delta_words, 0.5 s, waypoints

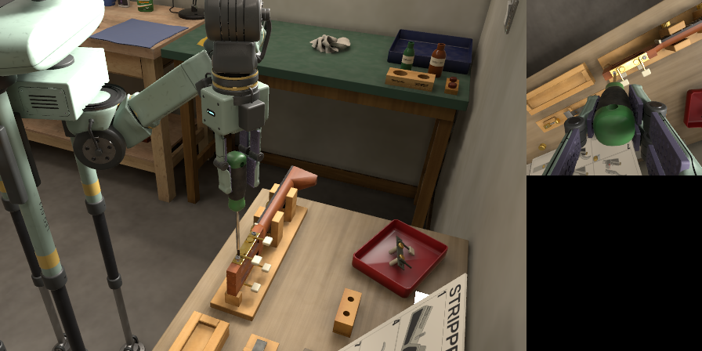R -31 411 595, 1 100 -4, 76 2 65, 31. Base. Camera 689, 1 57 82, 100 -3 0

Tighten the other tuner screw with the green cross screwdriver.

R right 1 near 1 ccw 67 tipleft 2 close 9 B500500500
